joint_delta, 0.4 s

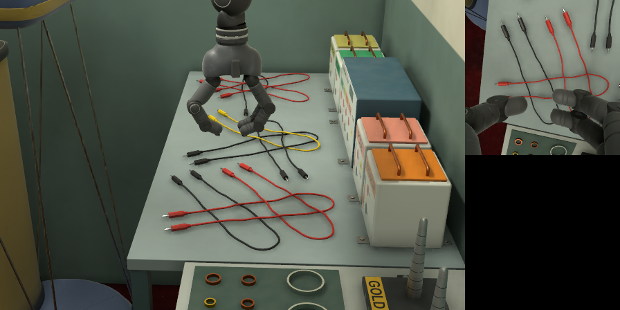R joints 103 46 -126 122 -66 -9 144, 607 -301 161, 2 -6 -100, 95 32 0, 32, tips 0 -32 159, 15 22 160, -15 22 160. Torso joints 884. Base. Camera 814 -1490 682, -16 89 -43, 99 17 0

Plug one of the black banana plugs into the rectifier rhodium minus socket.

R501500500501499499500491t500506499i500497499m500497499 B501586551
